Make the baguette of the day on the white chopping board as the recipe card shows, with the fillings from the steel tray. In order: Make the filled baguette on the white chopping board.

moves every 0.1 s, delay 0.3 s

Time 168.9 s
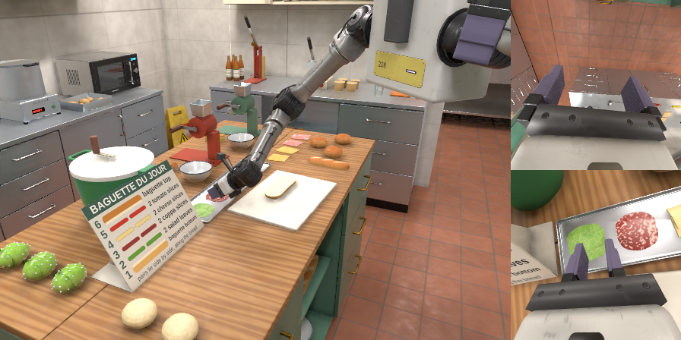C524 R461660566430559541550500587030e531590606 L572516382485599504553504585094e657493388

R479511513500495500500
R471515518499494500500
R468517519499493500500
R469517518499493500500
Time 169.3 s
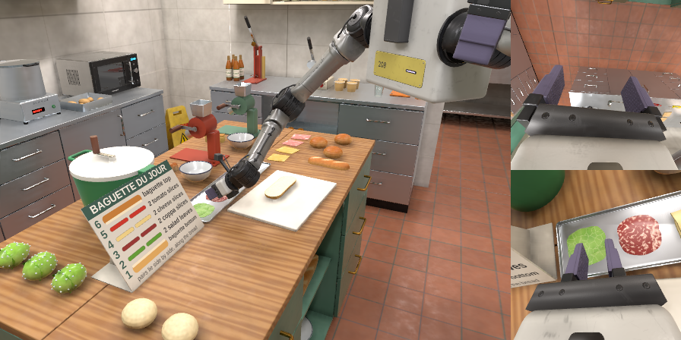C524 R458662568429559539548500588030e531590606 L572516382485599504553505585094e657493388

R477516513499494500500
R487515508
R495514503500498500500
R498511501
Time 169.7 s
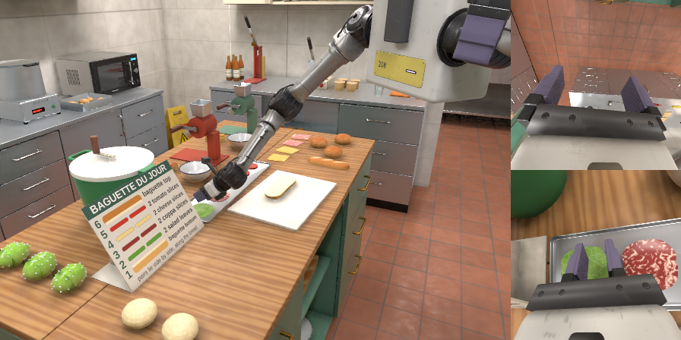C524 R445669575426559531539501592030e528589602 L572516382485599504553505585094e657493388

R499507500
hold
R501503500500500500470
hold
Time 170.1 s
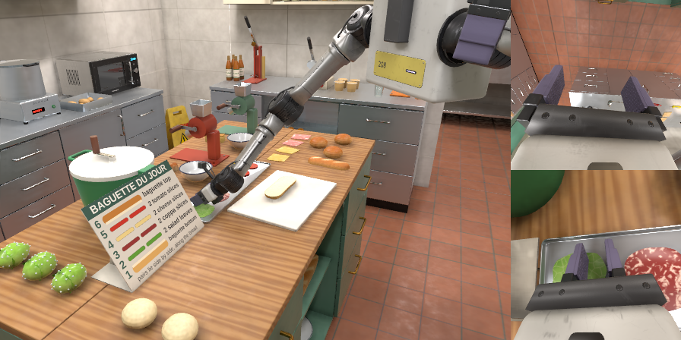C524 R443674577425559529537501593030e528591595 L572516382485599504553505585094e657493388

hold
hold
R502503502
hold
hold
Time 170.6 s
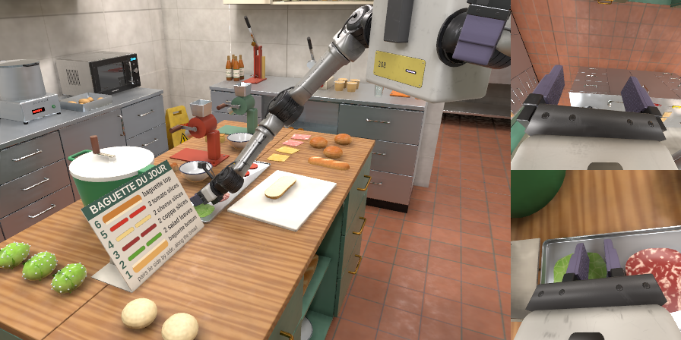C524 R442674576424559529537502593023e528591595 L572516382485599504553505585094e657493388

hold
R503503502
hold
hold
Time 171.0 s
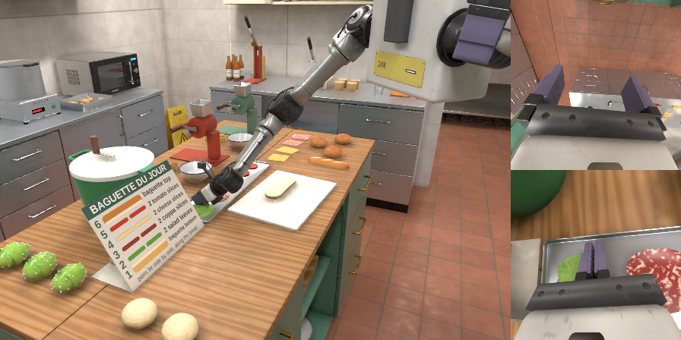C524 R442674576424558529537502593002e528591594 L572516382485599504553505585094e657493388

hold
hold
R502494501
R502484499
R499467497
